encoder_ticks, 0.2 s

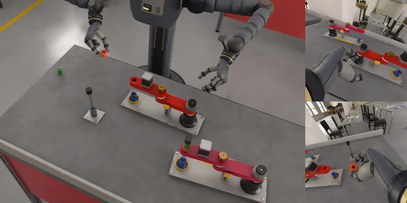R joints 96 54 -88 127 47 -60 127, 545 -87 196, 29 69 -66, 92 -40 -1, 15, tips 18 25 124, 20 66 126, 7 45 62, -10 43 56, -22 42 50. L joints 74 100 -80 119 82 -26 73, 502 384 142, 38 -66 -64, -87 -50 0, 56, tips 15 -11 124, 24 -82 126, 6 -82 125, -10 -40 66, -22 -40 59. Torso joints 593. Base. Camera 1445 437 1077, -62 -18 -77, -34 94 5
3139,2659,1043,3491,2581,1362,3489,15,18,25,124,20,66,126,7,45,62,-10,43,56,-22,42,50,2895,3186,1140,3405,2979,1758,2873,56,15,-11,124,24,-82,126,6,-82,125,-10,-40,66,-22,-40,59,593,0,0,2048

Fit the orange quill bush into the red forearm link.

3146,2543,1043,3423,2570,1333,3521,0,22,54,114,20,38,114,7,46,62,-11,43,56,-22,42,50,2896,3186,1142,3404,2983,1756,2870,56,16,-11,124,24,-82,126,6,-82,125,-10,-40,66,-22,-40,59,592,0,0,2048
